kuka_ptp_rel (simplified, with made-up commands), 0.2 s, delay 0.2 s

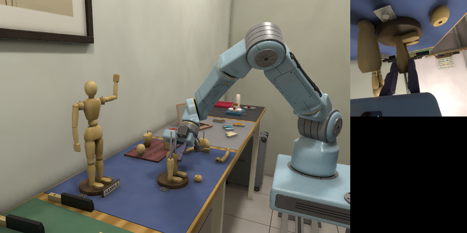R joints -61 49 -55 121 72 94 -169, 465 301 900, 1 74 -68, -100 4 2, 21. Torso joints 482. Base. Camera 159 1008 1223, 40 -88 -24, -91 -42 2

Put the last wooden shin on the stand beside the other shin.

PTP_REL {A1 0.09, A2 -0.02, A3 0.10, A4 0.07, A5 0.13, A6 0.07, A7 -0.25}
GRIP(31.1)
